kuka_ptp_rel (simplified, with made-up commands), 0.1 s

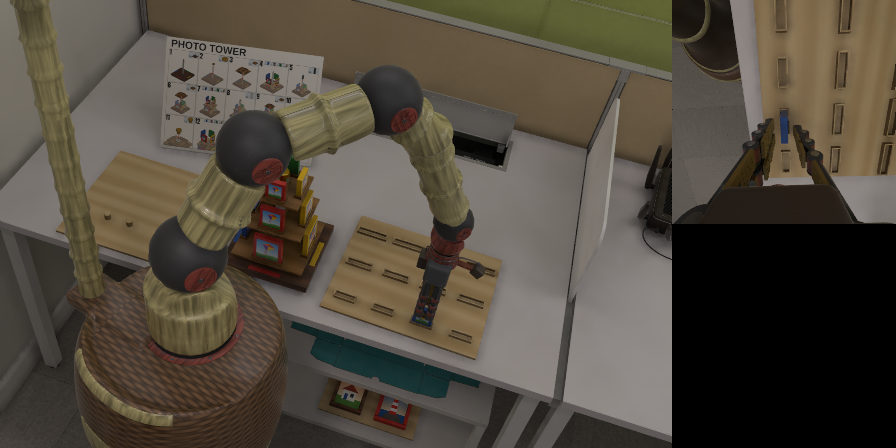R joints 30 29 41 84 0 25 -135, 503 -272 80, -1 0 -100, 96 26 -1, 30. Torso joints 307. Base. Camera -556 -586 1454, 60 33 -73, 56 -82 9

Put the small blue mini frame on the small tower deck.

PTP_REL {A1 0.01, A2 0.72, A3 0.19, A4 -0.47, A5 0.00, A6 -0.47, A7 -0.01}
